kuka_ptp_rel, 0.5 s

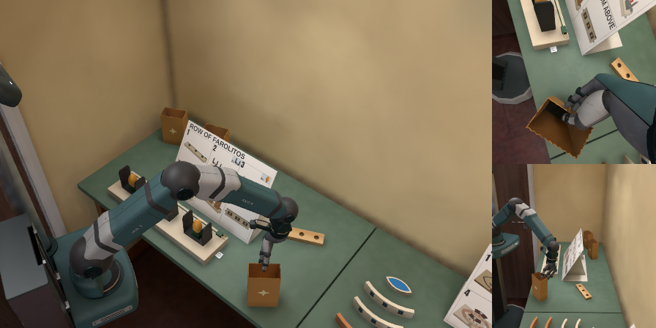R joints 12 43 88 57 -67, 533 -129 139, -46 -46 -75, 37 67 -64, 11, tips 15 30 124, 24 54 126, 6 58 125. Torso joints 688. Base. Camera 42 -846 1451, 35 61 -70, 88 -48 2

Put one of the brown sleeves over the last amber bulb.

GRIP(0.0)
SET_thumb({thumb_x 1.0, thumb_y 13.1, thumb_z -2.3})
SET_index({index_x -1.6, index_y -3.6, index_z -2.4})
SET_middle({middle_x -0.9, middle_y -8.9, middle_z -1.9})
